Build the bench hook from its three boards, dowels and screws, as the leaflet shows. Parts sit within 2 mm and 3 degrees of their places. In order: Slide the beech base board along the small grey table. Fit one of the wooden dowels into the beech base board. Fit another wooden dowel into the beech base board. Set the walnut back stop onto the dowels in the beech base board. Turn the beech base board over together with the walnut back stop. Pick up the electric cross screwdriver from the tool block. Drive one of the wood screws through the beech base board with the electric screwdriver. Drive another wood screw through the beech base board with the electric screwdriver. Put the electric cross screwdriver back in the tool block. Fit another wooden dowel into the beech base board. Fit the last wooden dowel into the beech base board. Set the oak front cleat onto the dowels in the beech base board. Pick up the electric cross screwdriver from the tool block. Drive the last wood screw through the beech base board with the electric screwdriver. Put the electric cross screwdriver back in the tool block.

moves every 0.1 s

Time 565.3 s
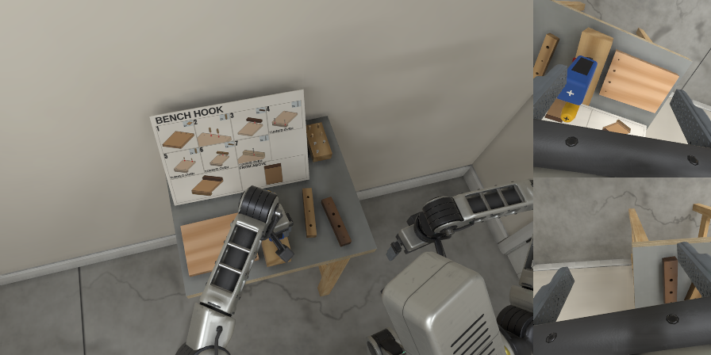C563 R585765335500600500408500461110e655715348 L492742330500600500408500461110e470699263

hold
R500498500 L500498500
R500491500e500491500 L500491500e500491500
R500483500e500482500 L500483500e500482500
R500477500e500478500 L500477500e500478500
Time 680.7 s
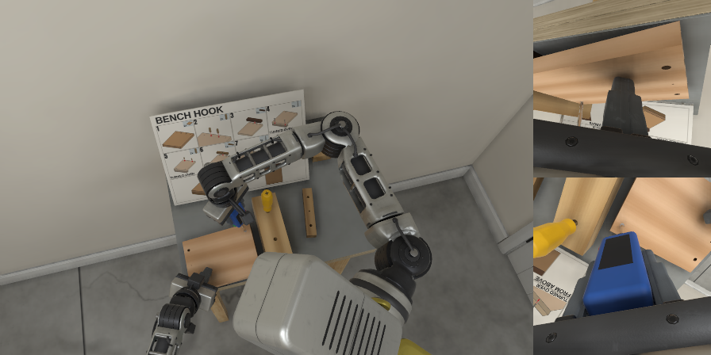C563 R476766357513599505444511418042e535712383 L456804330524569569406499534000e432752223

hold
R501515502
hold
hold
R500504501
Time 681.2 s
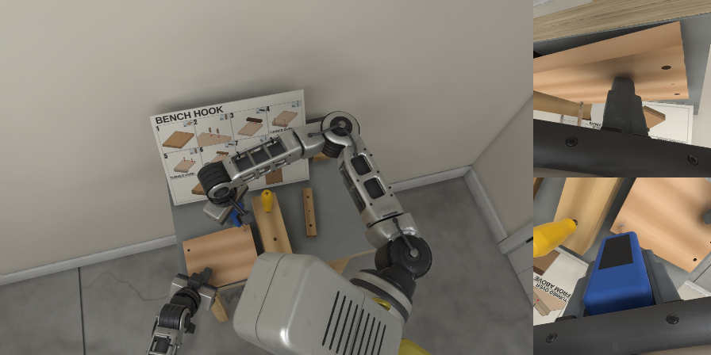C563 R476766357513599504445511417042e535712383 L456804330524569569406499534000e432752223

R499492502
R497475503e502486499
R497462508500500502500e503479498
R501465521499498504500
R507475535497497507500
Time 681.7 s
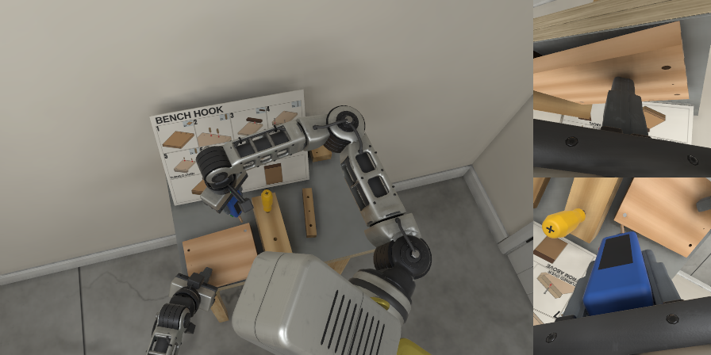C563 R475753362509600503443508418042e538706384 L456804330525569569406500534000e432752223

R514483541497496508500
R520487540498496506500
R527492536500497503500
R533496534500497501500
R537499532500497500500
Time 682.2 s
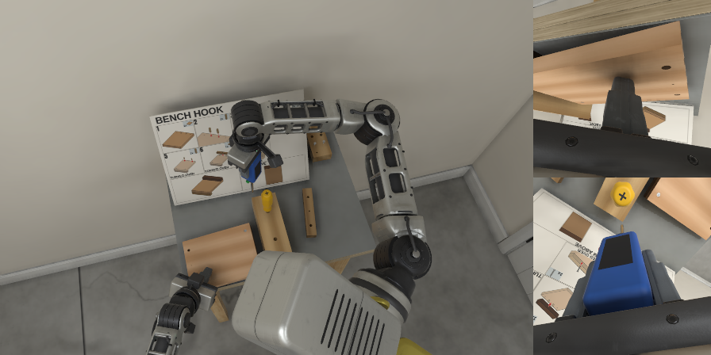C563 R488747383499600500448500414042e558708388 L456804330525569568406500534000e432752223

R540501530500497500500e540504501
R541502528500497500500e539505499
R541502527500497499500e537507497
R542503526500497499500e535508495
R542502526500497500500e535508493
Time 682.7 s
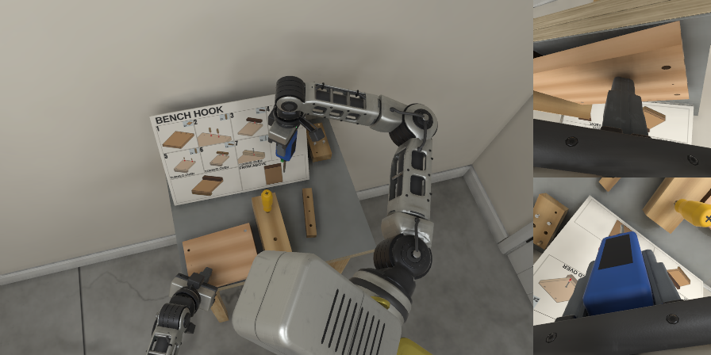C563 R510748398500600500454500411042e579712388 L456804330525569568406500534000e432752223

R543502526500497500500e534507491
R542503526500497499500
R540504527500497499500
R537505529500498500500
R529507533500497500500
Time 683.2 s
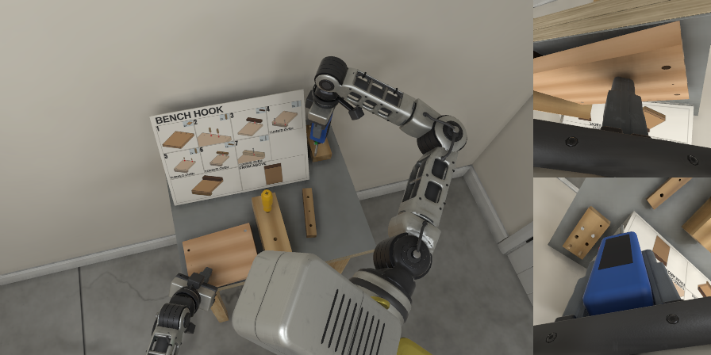C563 R533750413499600500459499409042e595716383 L456804330525569568406499534000e432752223

R521510538501497500500
R513513543501497499500
R508513543500497499500
R503509527500498500500
R500503509501499500500
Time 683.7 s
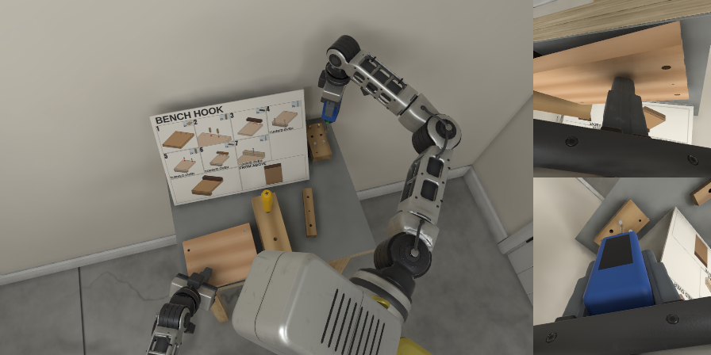C563 R541756433500600499464499407042e591716384 L456804330525569568406500534000e432752223

hold
hold
R498508501
R498516501
R499517500
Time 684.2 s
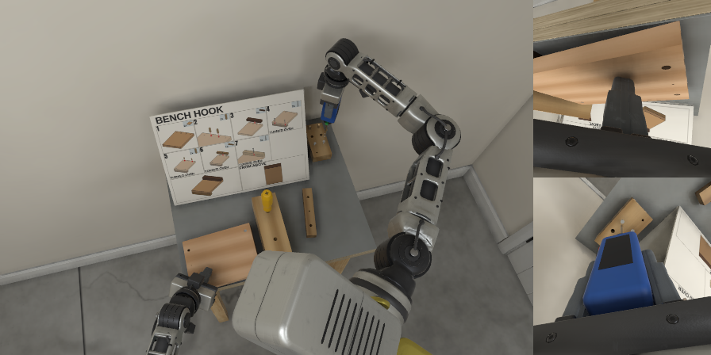C563 R540760433500600500464500407042e592717384 L456804330525569568406500534000e432752223

R499513500
R499510500
R499508500
R499507500
R500507500
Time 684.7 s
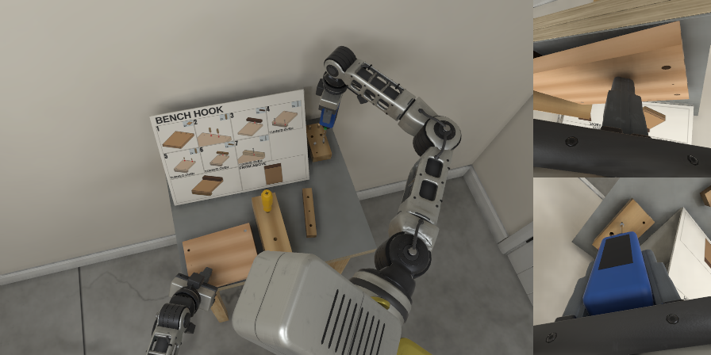C563 R540765433500600500464500407042e592718384 L456804330524569568406499534000e432752223

R500506501
R500506501
hold
hold
hold
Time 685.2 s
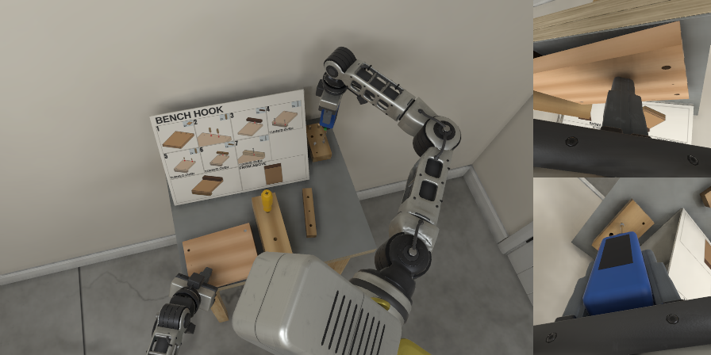C563 R540765433500600500464500407042e592718384 L456804330524569569406499534000e432752223

hold
hold
hold
hold
hold
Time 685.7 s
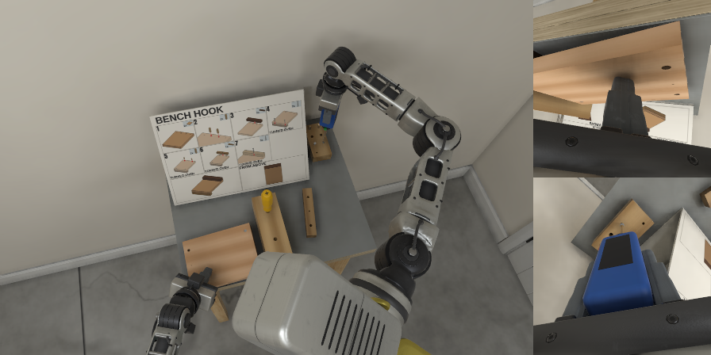C563 R540766433500600500464500407042e592718384 L456804330524569569406499534000e432752223

hold
R500492501
R500478501
R499466497
R499464489
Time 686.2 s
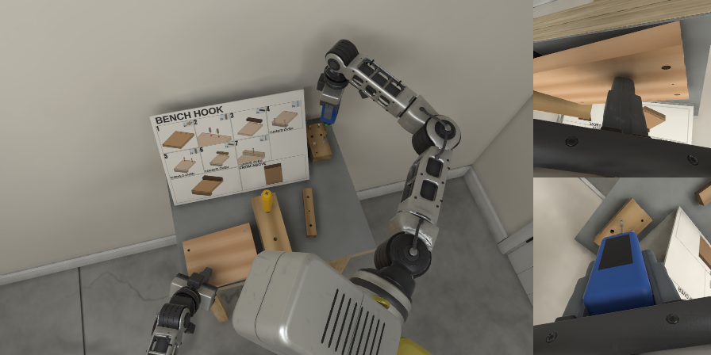C563 R540757433500600500464500407042e592717384 L456804330525569568406499534000e432752223

R499472474500502500500
R498480459500503500500
R496485452500503500500
R492487452499503500500
R486490453499504500500
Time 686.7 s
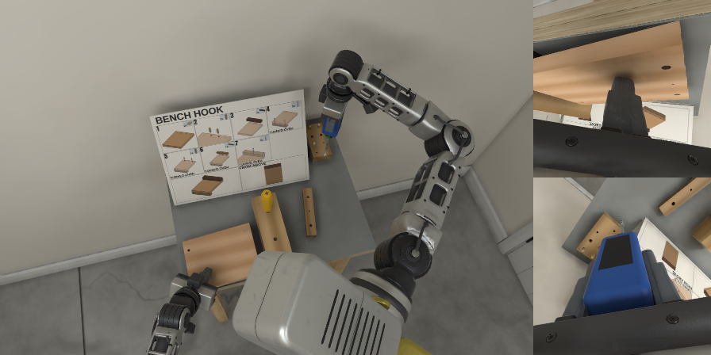C563 R538746412500600501460501409042e599717381 L456804330524569568406499534000e432752223

R481493454499504500500
R477495454499504500500
R475497455499505500500e487492505
R473498455499505500500e484491507
R472498455499505500500e479491509
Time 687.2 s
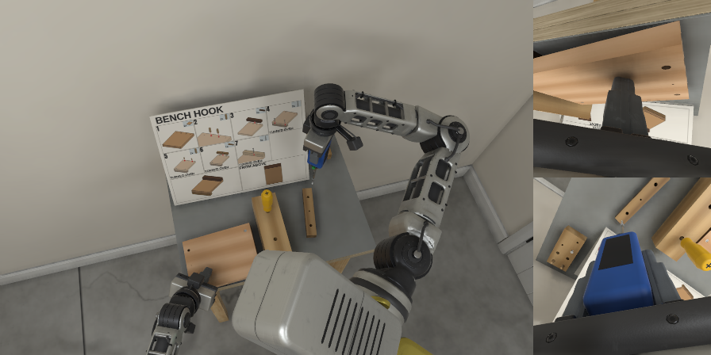C563 R527744387500600501452501412042e594714383 L456804331524569568406499534000e432752223

R472498455499505500500e473488509
R473498455499505500500
R472498455500505501500
R471498456500505500500
R469499458499504499500
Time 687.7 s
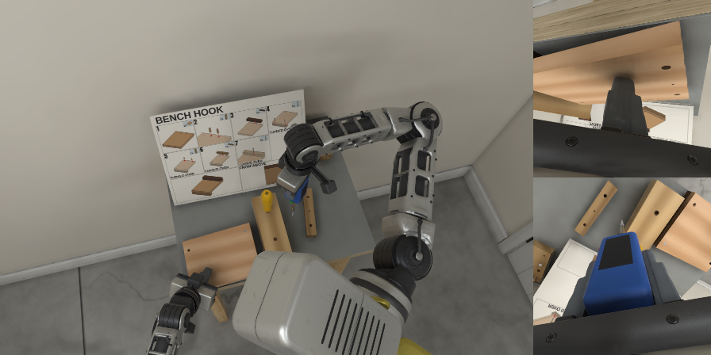C563 R512743362500600501443501418042e576707388 L456804331524569568406499534000e432752223

R467500460500504498500
R465501463501505496500e442480495
R463502464501505494500
R462502466501505494500
R462504467501505495500
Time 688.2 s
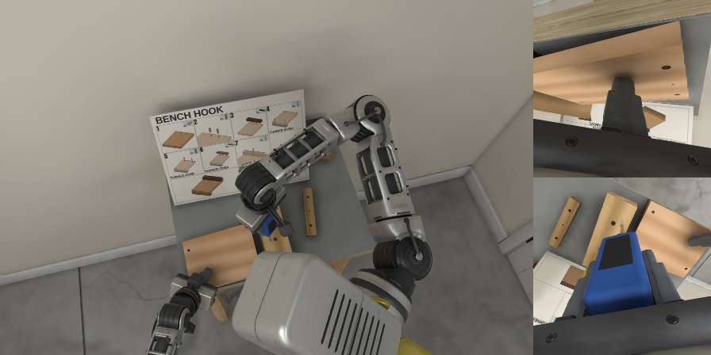C563 R493743342509600503437508423042e545698384 L456804331525569568406499534000e432752223

R463512469501504497500
R467518473
R479513485
R492505495499500500500
R499500501
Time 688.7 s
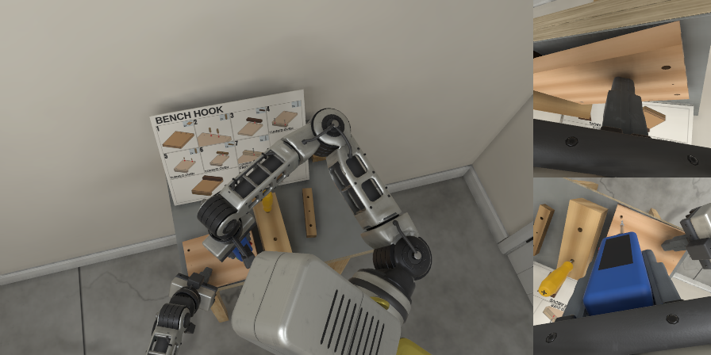C563 R480749330512599503434511425042e527699376 L456804331525569568406500534000e432752223

hold
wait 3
R500499501
hold
R500499500
hold
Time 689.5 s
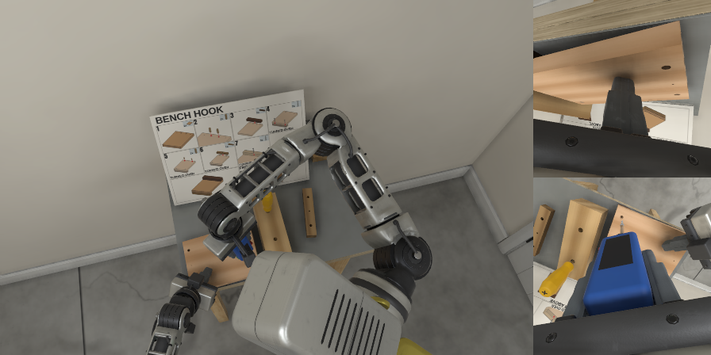C563 R480749330512599503434510425042e527699377 L456804331525569568406499534000e432752223

hold
hold
R502510501
R503520501
R503519501
R502513501e501503501
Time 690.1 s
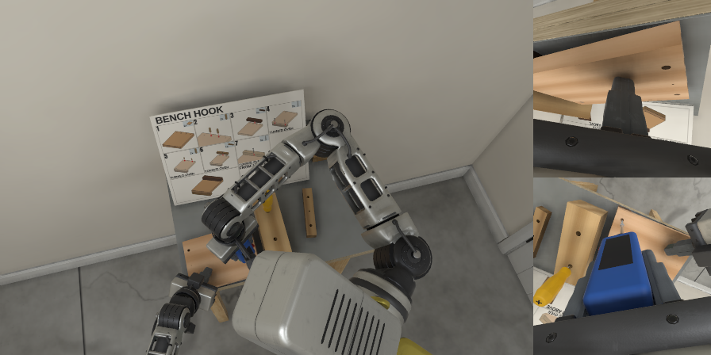C563 R481755331512599503434510425042e527702378 L456804331525569568406500534000e432752223

R502512501
R501511501
R501507501
R500502500
hold
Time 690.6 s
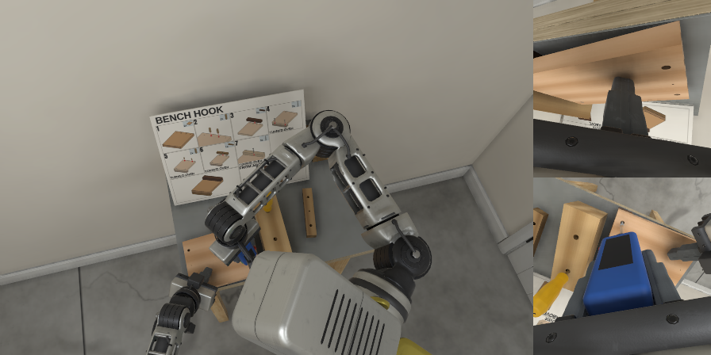C563 R482760331512599503434511425042e528704378 L456804331525569568406500534000e432752223

hold
R500506501
R501512501
R501511501
R501510501
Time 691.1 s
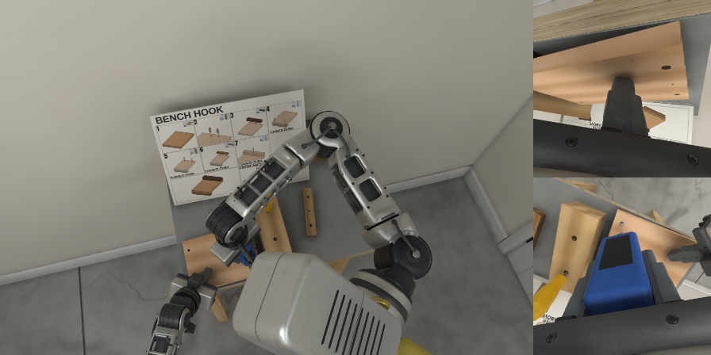C563 R482762331512599503435510425042e528705379 L456804331524569569406499534000e432752223

R501511501
hold
hold
R503512502
hold
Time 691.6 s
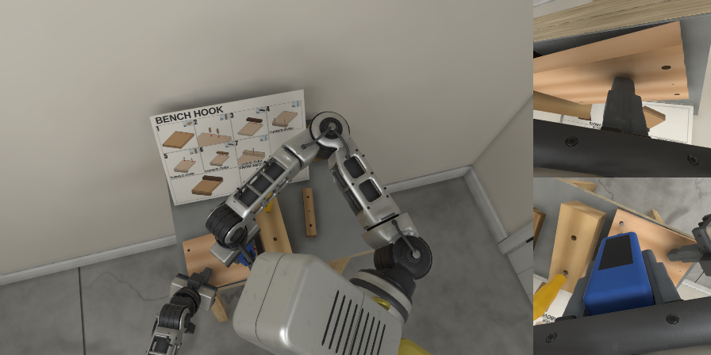C563 R482762331512599504435511425042e528705379 L456804331524569569406499534000e432752223

hold
hold
R501512501
hold
hold
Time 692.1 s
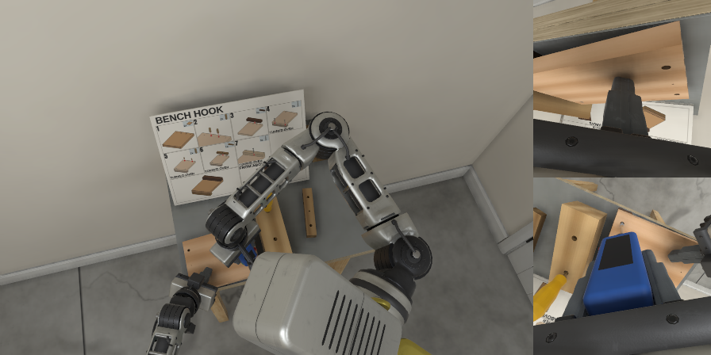C563 R482763331512599504435511425042e527705378 L456804331524569569406499534000e432752223

hold
R501511501
R502511501
R502511501
R501511501
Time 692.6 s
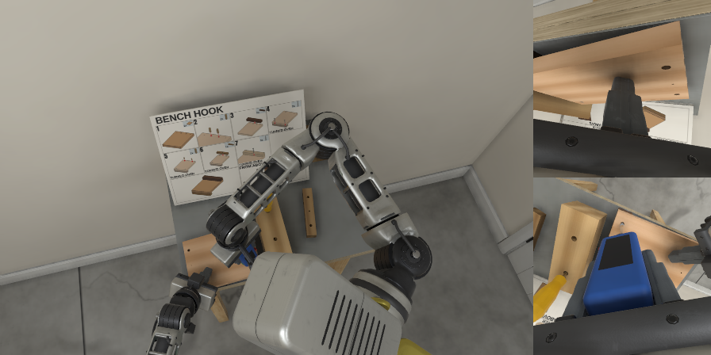C563 R482763331512599504435511425042e528705379 L456804331524569569406499534000e432752223

R501511501
R501511501
hold
R501511501
hold
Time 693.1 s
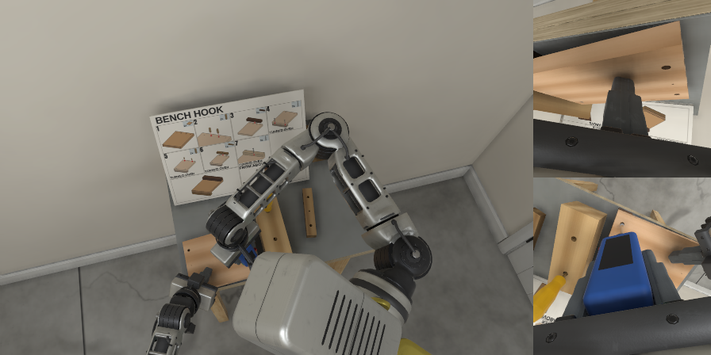C563 R482764331512599504435511425042e527706379 L456804331524569569406499534000e432752223

R501511501
hold
hold
R501511501
hold
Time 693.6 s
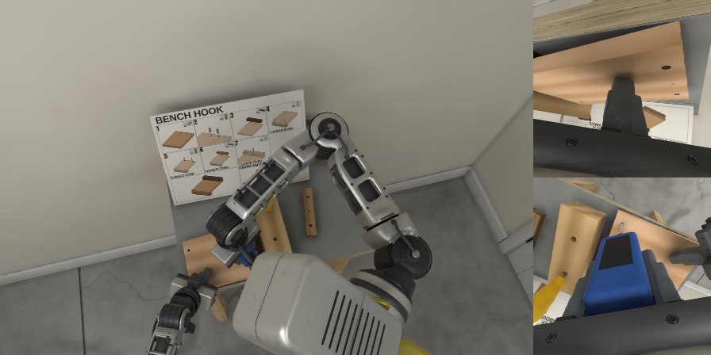C563 R482764331512599504435511425042e527706379 L456804331524569569406499534000e432752223

hold
R501511501
hold
hold
R501511501
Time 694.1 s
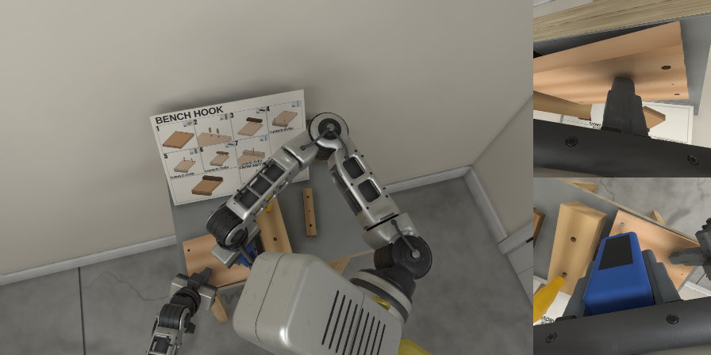C563 R482764331512599504435511425042e527706379 L456804331524569569406499534000e432752223

hold
hold
R501511501
hold
R502511502
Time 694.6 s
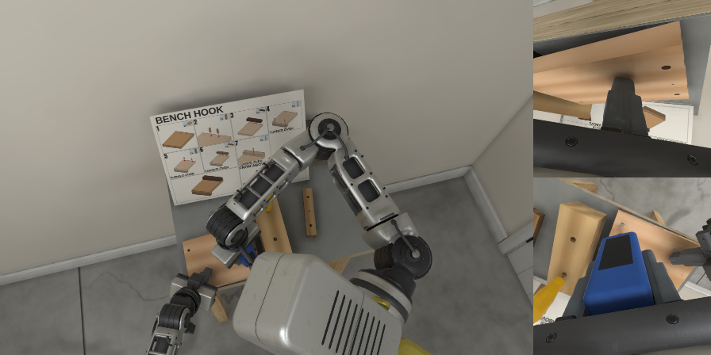C563 R482765331512599504435511425042e527706379 L456804331524569569406499534000e432752223

hold
R501511501
R501511501
R501511501
hold
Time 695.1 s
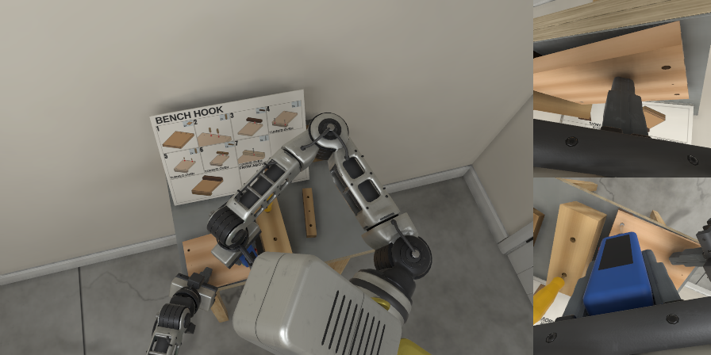C563 R483765331512599504435511425042e528706379 L456804331524569569406499534000e432752223

R501511501
hold
R501512501
hold
hold
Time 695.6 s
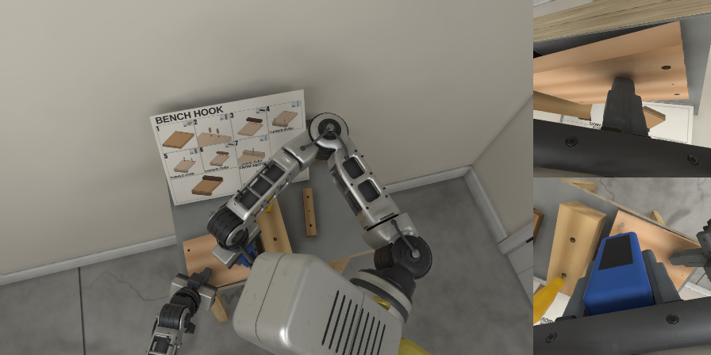C563 R483765331512599504435511424042e527706379 L456804331524569569406499534000e432752223

hold
R501512502
hold
R502512501
R502512501
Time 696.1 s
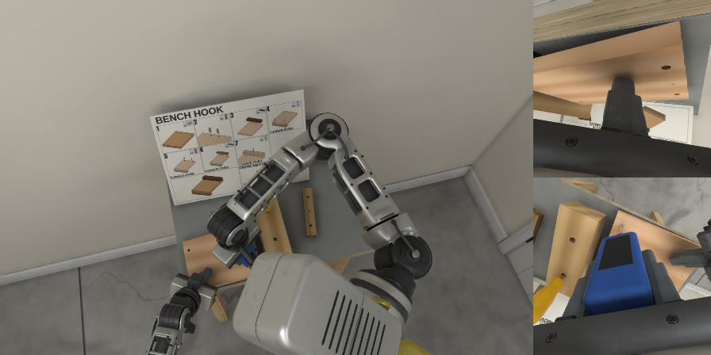C563 R483766331512599504436511424042e528707379 L456804331524569569406499534000e432752223

hold
R501512502
hold
R501513501
hold
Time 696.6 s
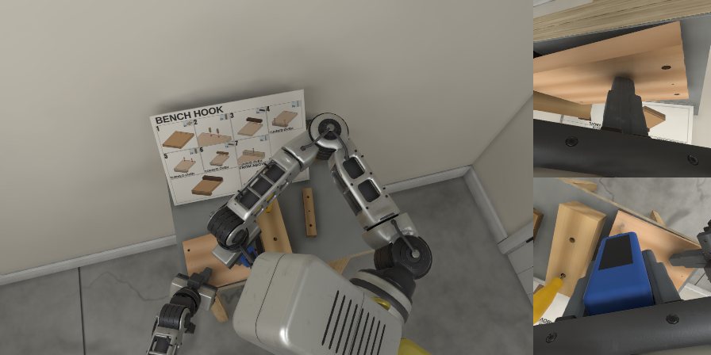C563 R483766331512599504436511424042e528707379 L456804331524569569406499534000e432752223

hold
hold
hold
R500503501 L499494497
R499491501 L497481494
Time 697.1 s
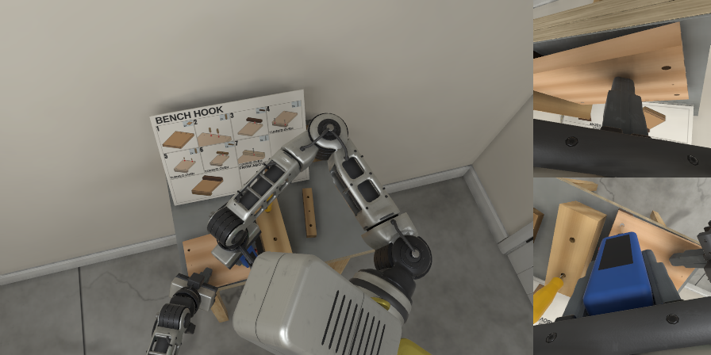C563 R483766331513599504436511424042e527707379 L456804330525569568406500534000e432752223

R499474501500502501500 L493466485500500499500
R500462501500502502500e506479499 L491462473499499496510e493475472
R507467504500507505500e517481504 L490463470497496486508
R514478509499512507500 L492466472495493476507
R519487514499515507500 L492467474494491471500
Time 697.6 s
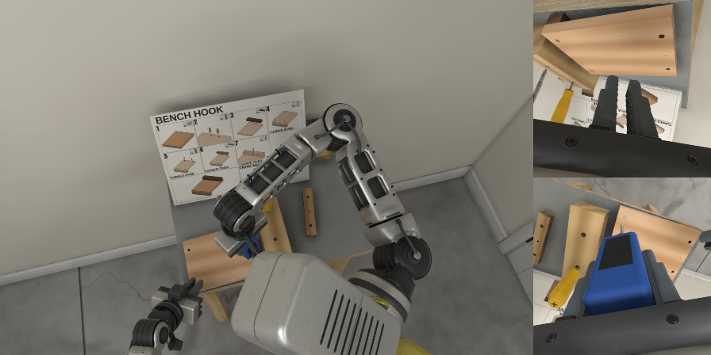C563 R485751333506600501427505432042e535700381 L451785317534567567406520528013e430741209

R521491518499517506500 L492468474494491470506
R523495522500520504500 L491468473494492470500
R524499526500522501500 L491467474494492470507
R525502528500523500500 L490467475494491470500
R523503527500522500500 L490467475493491470506
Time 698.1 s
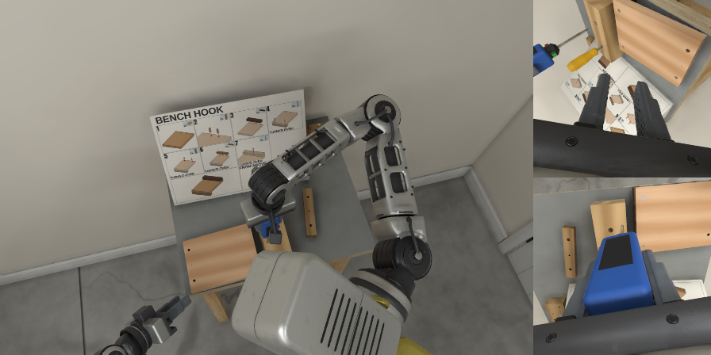C563 R498749346499600500406499465042e557702387 L446766303555549568429570508026e433738195

R514502516500513500500 L490467474493492470500
R505500505 L489467474494492471507
L487467474494491471500
R499499499500500500500 L488468475494492471506e510488479
L491472479495493475500
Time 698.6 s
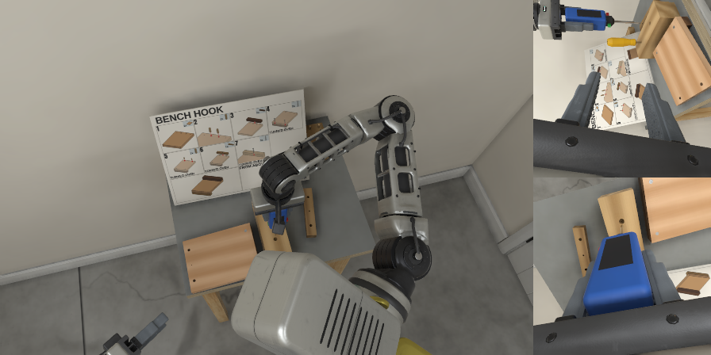C563 R502750350499600500403499477042e563704388 L440748288564523573477597489045e438732184

L492476483496494480500
L492479485497495481507e509504489
L492480485497495481500e512513488
L492480485496494482500e513519490
L492479485496494482500e513518491
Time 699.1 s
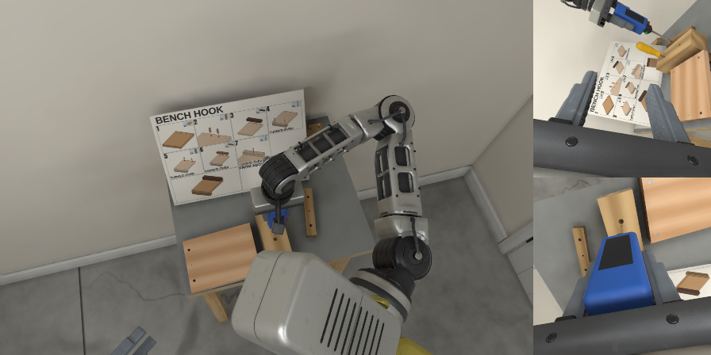C563 R501750350499600500403499477042e563703388 L436735280561506579515597481052e444735177

L494485488498496487500e510512493
L497493494499499494500e504506498
hold
hold
hold
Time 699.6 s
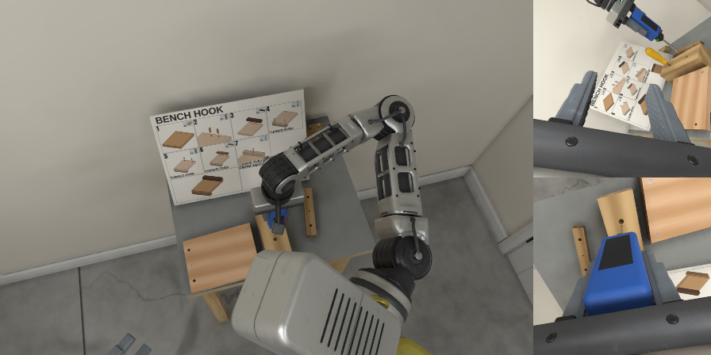C563 R501750350499600500403499477042e563703388 L434731276558500581528594480052e447738175

hold
hold
L501501500
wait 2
R501501500
R501509500
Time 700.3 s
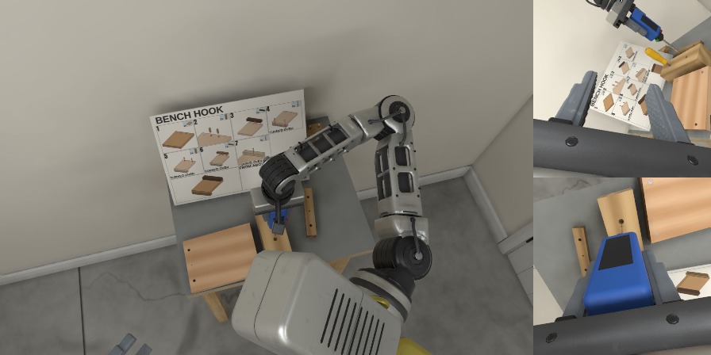C563 R502750350499600500403499477042e563704388 L434732276558500581528594480052e447738175

R501518500
R501518500
R501514500e501503500
R500516500e500503500
R500521500e500506501
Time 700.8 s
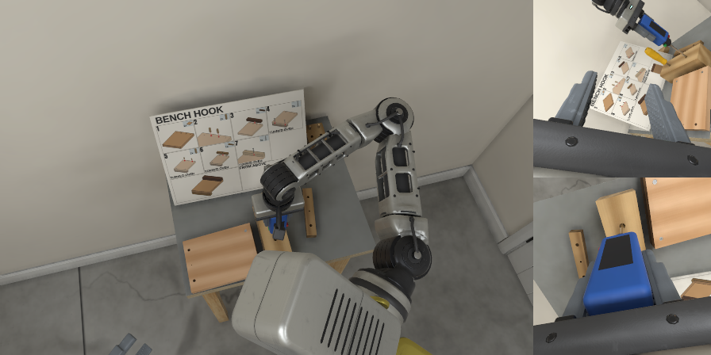C563 R502760350499600500403499477042e563707389 L434732276558500581528594480052e447738175

R500526500
R500527500
R500522499
R500516499
R501508500
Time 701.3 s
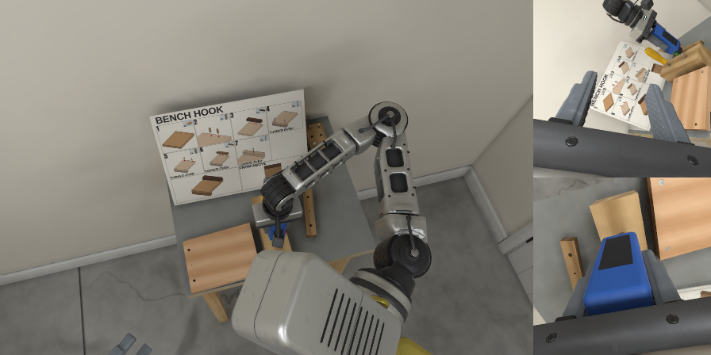C563 R502773350499600500403499477042e562712389 L434732276558500581528594480052e447738175

hold
R500499500
hold
R500500500500500500522
hold
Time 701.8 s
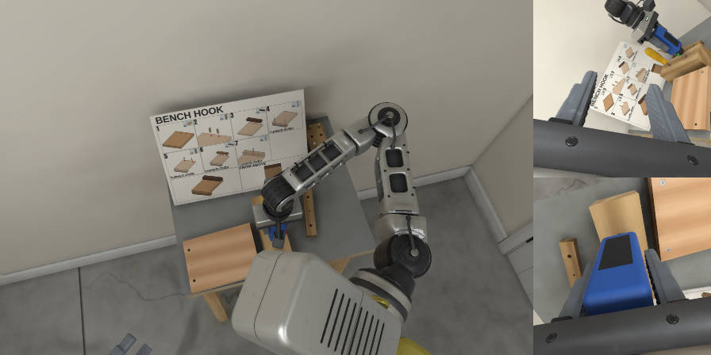C563 R502774350499600500403499477062e563712389 L434732276558500581528594480052e447738175

hold
hold
R500496500
R500478500
R500459500
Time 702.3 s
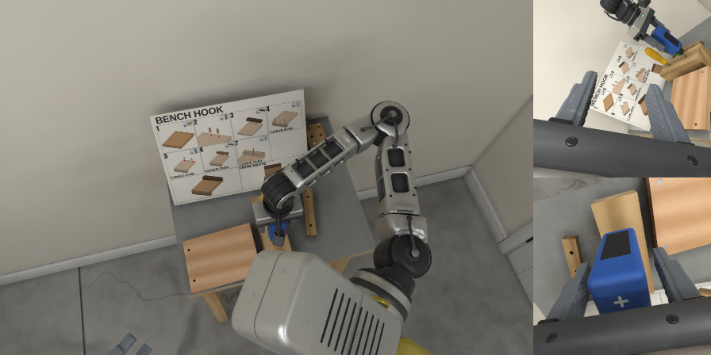C563 R502767350499600500403499477064e563711389 L434732277558500581528594480052e447738175

R501452500
R503454503500499499491
R511467514500495499500
R521482526500491499487e533499498
R529493534500489499500 L501500500
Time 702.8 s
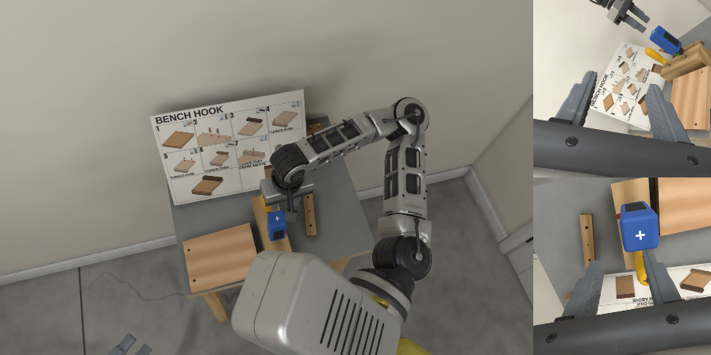C563 R508749358500600500405500468043e571705388 L434732276558500581528594480052e447738175

R531499537500488500495
R530504539501489500500
R529508540502490500496
R527512540503492501500
R526514541503493501496
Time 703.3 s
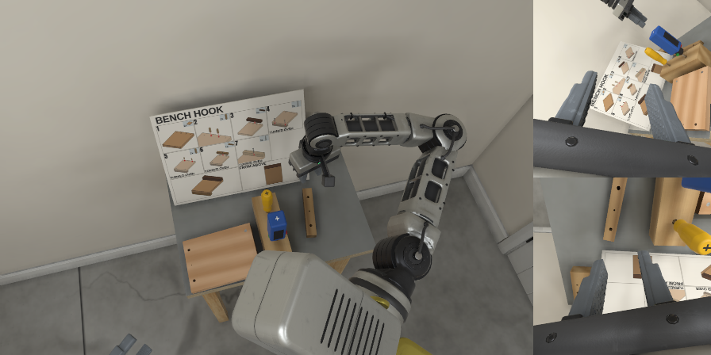C563 R524753380498600502413499451030e594714383 L434732276558500581528594480052e447738175

R525515541503493501500
R525516541504493502496
R525516541504493502500
R525515541503494502497
R524515541503494502500
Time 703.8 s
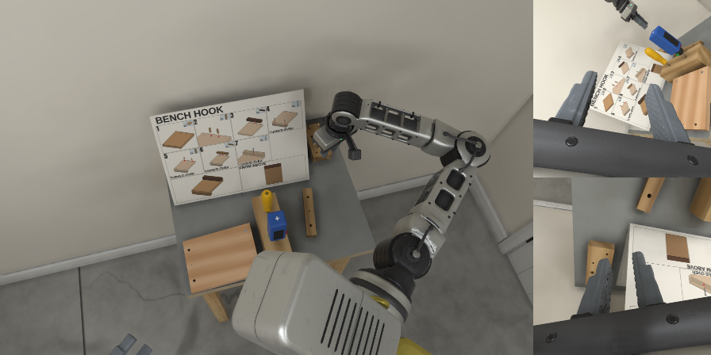C563 R538761402493600507420499440023e608720376 L434732276558500581528594480052e447738175

R524516541503493501496
R520517540504493501500
R515519540504494502500
R508522539503496502500
R501525539502498502500
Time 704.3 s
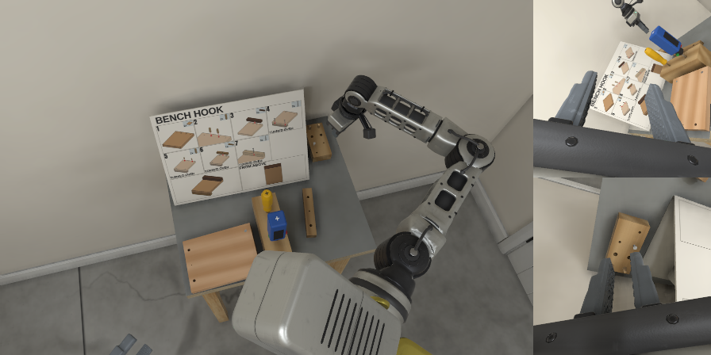C563 R547772424490599511427500432019e610721374 L434732276558500581528594480052e447738175

R494528538502499502500
R489530537
R485531536503500501500
R485529534503500502500e469498517 Le500500500
R490518521
